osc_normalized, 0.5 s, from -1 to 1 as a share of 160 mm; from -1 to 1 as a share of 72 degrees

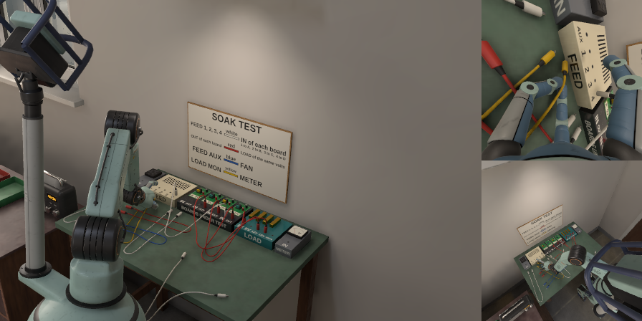R 522 353 27, 74 29 -61, 60 -69 39, 45, tips 0 -7 146, 66 38 147, -7 4 146. Base. Camera -752 -960 1131, 74 51 -45, 58 -81 3

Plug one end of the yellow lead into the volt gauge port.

[0.075, 0.031, 0.005, 0.000, 0.000, 0.000, 0.39, 0.000, 0.000, 0.000, 0.000, 0.000, 0.000, 0.000, 0.000, 0.000, 0.000, 0.000, 0.000]
